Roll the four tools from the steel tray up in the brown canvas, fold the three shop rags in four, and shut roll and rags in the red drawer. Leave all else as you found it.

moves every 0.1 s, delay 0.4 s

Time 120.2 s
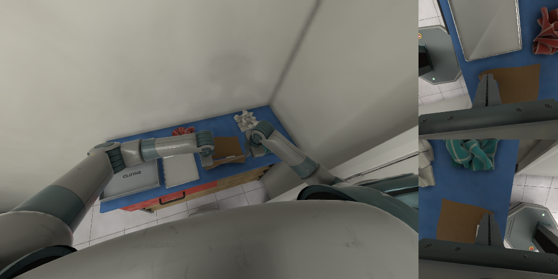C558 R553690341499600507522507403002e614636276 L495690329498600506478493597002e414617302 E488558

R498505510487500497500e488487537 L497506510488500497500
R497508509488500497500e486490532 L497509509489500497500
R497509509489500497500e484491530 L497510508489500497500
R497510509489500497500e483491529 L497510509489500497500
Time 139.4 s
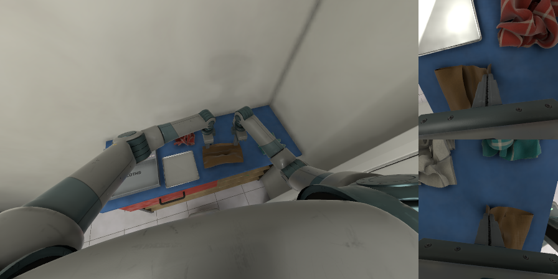C558 R542703367500600499515499401003e585642294 L498704361500600499480501598002e434612309 E488558

hold
R500494498502500500500 L499494498502500501500
R500490496503499501500 L499489496503500501500
R500487495505499501500 L500485495505500501500
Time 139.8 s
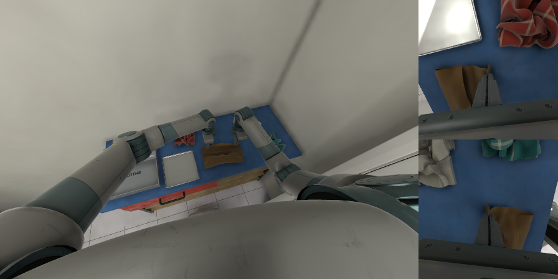C558 R542704367500600499515499401003e581644292 L498703361500600499480501598002e434612309 E488558

R500486495505499501500 L500484494505500501500
R500485495506499501500 L500484493505500501500
R500485496505499501500 L500484494505500501500
R500485496505499501500 L501484494505500501500
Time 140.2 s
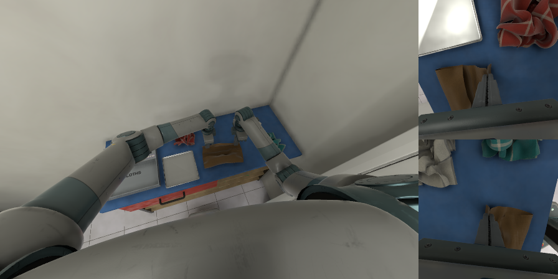C558 R542702366500600501515501401003e581644291 L498702361500600501480499598002e434612309 E488558

R500486495505499501500 L500483494505500501500
R501486495506499501500 L500483494505500502500
R501485495506498501500 L500483493506500502500
R501487493506498501500 L501485491506500501500
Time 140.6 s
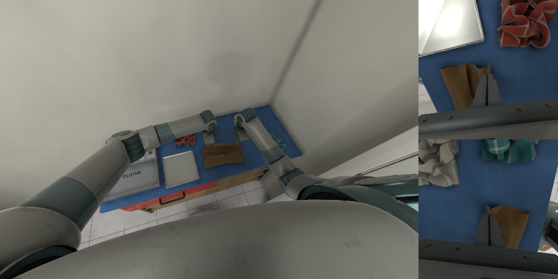C558 R542698365499600507516507402003e584645288 L498697359499600507480493598002e430611309 E488558

R501489491506499501500 L502487489506500501500
R501491489506499501500 L502489487506500501500
R501491488506499501500 L502490486506499501500
R501492487506499501500e507503481 L502491485506499501500
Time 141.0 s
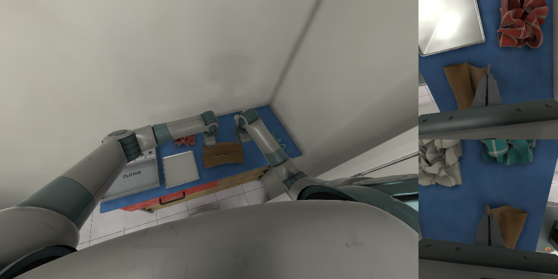C558 R543694364497599513518513402003e587645285 L499692358497599512480487597002e427610310 E488558

R501491488507499501500e507503480 L502491486506499501500
R502492488507499501500 L502491486506500501500
R502492488507499501500 L502490486506500502500e497500500
R502492488506499501500 L502490486506500502500e498500500
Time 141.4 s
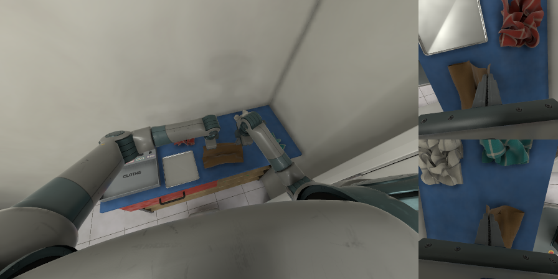C558 R543691361496598519519519404003e590646280 L499689354496598519480480596002e424611309 E488558

R501492488506499501500 L502490485507499502500e499500500
R501491488506499501500 L502490485507499501500
R501492488506499501500 L502491486506499501500
R501493491 L501493489
